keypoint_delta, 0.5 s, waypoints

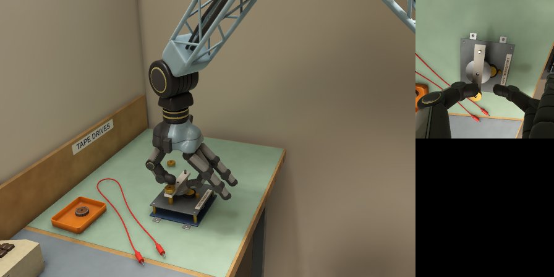R -78 531 842, 0 100 0, 95 0 -30, 27, tips 0 -23 156, 30 125 157, 0 26 160, -30 124 157. Camera 610, -1 43 90, 100 2 0

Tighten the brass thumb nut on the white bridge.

R479499508495500489509499513t500495502i500500500m500499500r500500500
